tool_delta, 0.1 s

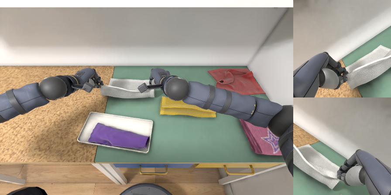R 23 471 441, -21 93 29, -13 -33 94, 0, tips 14 42 125, 19 50 125, 4 52 126, -13 47 122, -28 49 109. L -216 472 443, 22 93 29, -13 33 -94, 0, tips 15 -42 124, 23 -52 126, 4 -45 124, -13 -47 122, -28 -49 109. Base. Head 5 52. Camera 1402, 0 79 62, 100 0 0

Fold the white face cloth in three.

R501480510504501501500t503522490i501487494m500494497r500500500l500500500 L500520510496500499500t502480491i497515494m501502499r500499500l500499500 B500500500
